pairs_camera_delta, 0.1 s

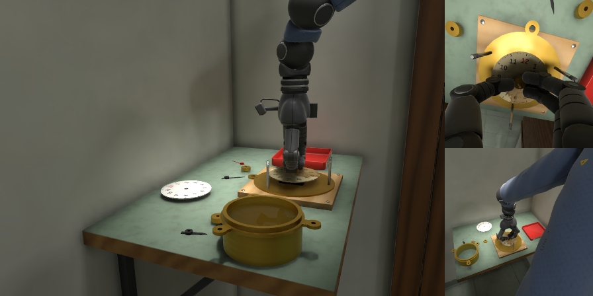R 163 50 766, 3 97 24, 27 -23 93, 13, tips 0 -19 158, 15 15 160, -15 18 161. Base. Camera 279, -3 -97 -23

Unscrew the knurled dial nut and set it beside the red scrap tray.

position x=+1 y=+2 z=-1 rotation rx=-0.1 ry=-1.3 rz=-0.3 grip=+3 thumb thumb_x=+0 thumb_y=-1 thumb_z=+0 index index_x=+0 index_y=+2 index_z=+0 middle middle_x=+0 middle_y=+2 middle_z=+0 | base forward=+0 left=+0 turn_left=+0.0
